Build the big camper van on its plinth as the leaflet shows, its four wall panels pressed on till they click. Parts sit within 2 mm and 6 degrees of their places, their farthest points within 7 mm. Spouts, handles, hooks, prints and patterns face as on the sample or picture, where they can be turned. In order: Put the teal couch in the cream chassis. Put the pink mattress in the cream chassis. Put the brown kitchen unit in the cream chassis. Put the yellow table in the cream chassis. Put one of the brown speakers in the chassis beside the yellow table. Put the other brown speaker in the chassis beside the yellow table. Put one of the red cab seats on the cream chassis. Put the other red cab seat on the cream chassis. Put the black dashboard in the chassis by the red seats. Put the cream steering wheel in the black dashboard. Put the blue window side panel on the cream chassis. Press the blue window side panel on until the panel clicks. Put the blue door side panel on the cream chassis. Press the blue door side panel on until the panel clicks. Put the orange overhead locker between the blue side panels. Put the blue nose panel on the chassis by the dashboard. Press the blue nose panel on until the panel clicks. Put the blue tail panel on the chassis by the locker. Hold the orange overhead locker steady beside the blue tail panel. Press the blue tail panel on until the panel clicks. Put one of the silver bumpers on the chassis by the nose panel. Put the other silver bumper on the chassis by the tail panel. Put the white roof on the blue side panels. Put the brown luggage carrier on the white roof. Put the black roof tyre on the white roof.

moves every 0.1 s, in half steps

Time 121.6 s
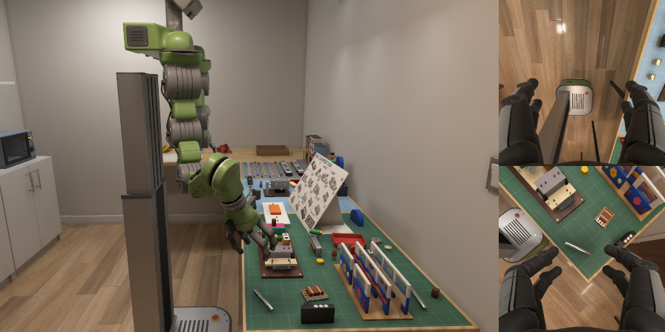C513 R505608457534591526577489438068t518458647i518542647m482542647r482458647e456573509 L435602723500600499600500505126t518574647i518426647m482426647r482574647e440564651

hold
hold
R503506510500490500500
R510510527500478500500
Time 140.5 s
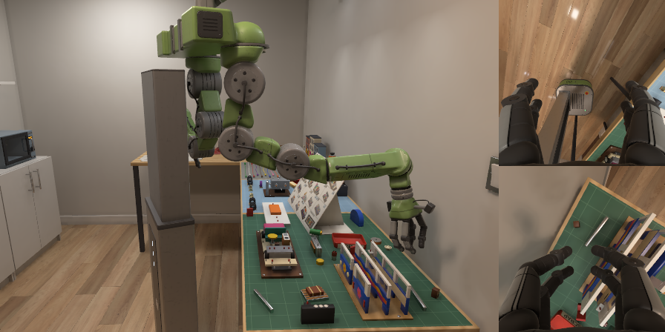C513 R622618480520597484418508444028t518478646i518522646m482522646r482478647e532556492 L418602661500600499591500542126t518574647i518426647m482426647r482574647e450564596

R529542478501494510500
R538556470501492514500
R536556472501492512500
R529550478502494508500
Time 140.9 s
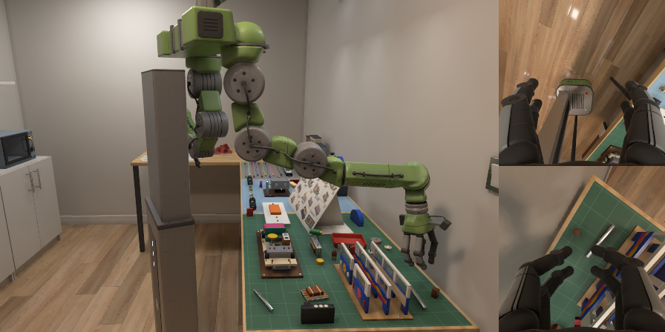C513 R629629475512598486420501440028t518478646i518522646m482522646r482478647e545554489 L418601661500600499591500542126t518574647i518426647m482426647r482574647e450564596

R513536487
R502522494500498500500
R496510500
hold
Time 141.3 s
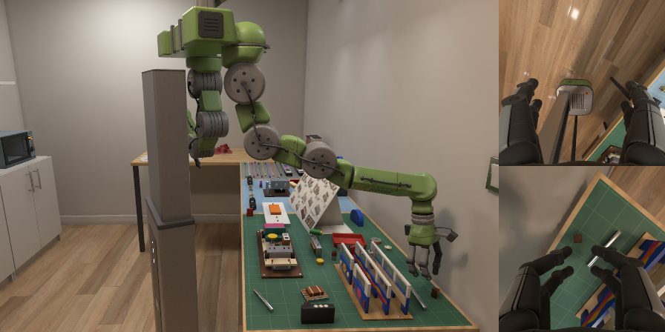C513 R631635473511598486421500439028t518478646i518522646m482522646r482478647e550553488 L418601661500600499591500542126t518574647i518426647m482426647r482574647e450564596

hold
hold
hold
hold
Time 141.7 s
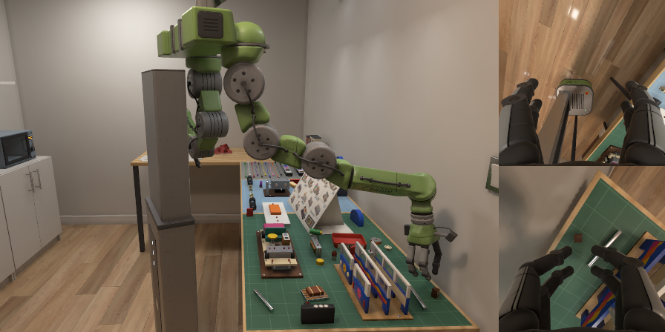C513 R631635474511598486421500439028t518478646i518522646m482522646r482478647e550554488 L418601661500600499591500542126t518574647i518426647m482426647r482574647e450564596

R498498498
hold
R498498498
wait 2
R506510496500502500500
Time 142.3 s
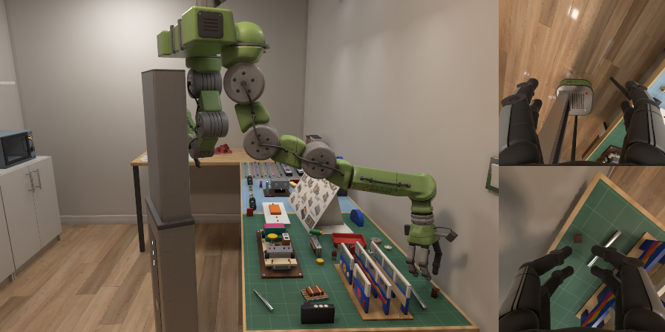C513 R631635473511598486421500439028t518478646i518522646m482522646r482478647e550554488 L418601661500600499591500542126t518574647i518426647m482426647r482574647e450564596

R514524493
R518538493500504500500
R514548493500504500500
R508538496
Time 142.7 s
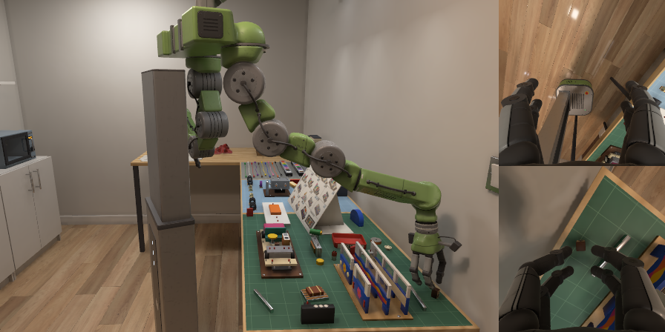C513 R634643472510599486419500441028t518478646i518522646m482522646r482478647e557552487 L418601661500600499591500542126t518574647i518426647m482426647r482574647e450564596

R502524498
hold
hold
hold
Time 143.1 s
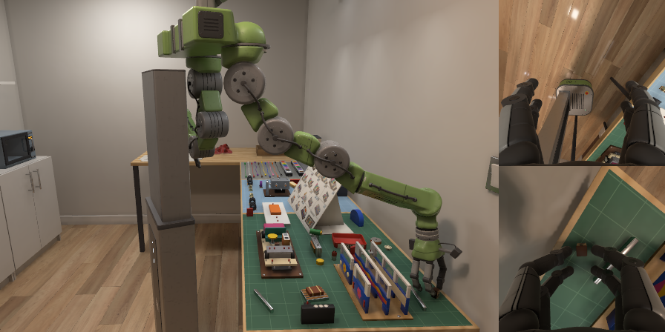C513 R635646472510599486419500441028t518478646i518522646m482522646r482478647e558552487 L418601661500600499591500542126t518574647i518426647m482426647r482574647e450564596

hold
Rt500502500i500498500m500498500r500503500
Rt500504500i500495500m500496500r500506500
R498500498t500504500m500496500
